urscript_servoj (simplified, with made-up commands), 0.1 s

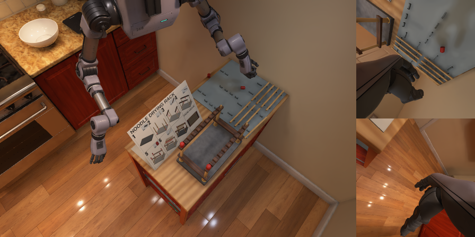R joints -17 23 97 -5 -69 0, 299 -495 46, -40 -46 -79, 91 -8 -41, 96, tips 15 -12 123, 26 105 124, 5 106 125, -16 106 122, -40 102 103. L joints -21 34 129 0 -81 -64, 360 482 239, 28 85 -44, -45 52 72, 29, tips 15 -24 124, 22 -69 125, 5 -69 125, -11 -40 66, -27 -38 60. Torso joints 692. Base. Camera 933 -335 1204, -44 25 -86, 48 88 0
right: servoj([-0.2963, 0.4019, 1.6999, -0.0912, -1.2033, 0.0047])
right: rq_move(0)
right: set_thumb([0.015, -0.012, 0.123])
right: set_index([0.026, 0.105, 0.124])
right: set_middle([0.005, 0.106, 0.125])
right: set_ring([-0.016, 0.106, 0.122])
right: set_little([-0.040, 0.102, 0.103])
left: servoj([-0.3677, 0.5901, 2.2520, 0.0064, -1.4090, -1.1179])
left: rq_move(177)
left: set_thumb([0.015, -0.024, 0.124])
left: set_index([0.022, -0.069, 0.125])
left: set_middle([0.005, -0.069, 0.125])
left: set_ring([-0.011, -0.040, 0.066])
left: set_little([-0.027, -0.038, 0.060])
set_torso([0.692])
set_base([0.000, 0.000, 0.0000])

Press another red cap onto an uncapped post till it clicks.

left: servoj([-0.4008, 0.5903, 2.2475, 0.1192, -1.4208, -1.2066])
left: set_ring([-0.012, -0.041, 0.065])
left: set_little([-0.027, -0.038, 0.059])
set_base([0.000, 0.000, 0.0001])
